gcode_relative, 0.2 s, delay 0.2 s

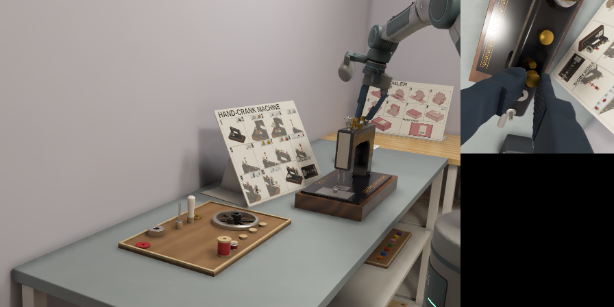R 274 -634 252, 17 -4 -98, 95 -26 18, 15. Base. Camera 498 1157 521, 10 -97 -23, -99 -11 5

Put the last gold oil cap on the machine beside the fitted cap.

G91 G1 X1.5 Y4.2 Z0.3 A-0.1 B-1.3 C0.0 S12.1
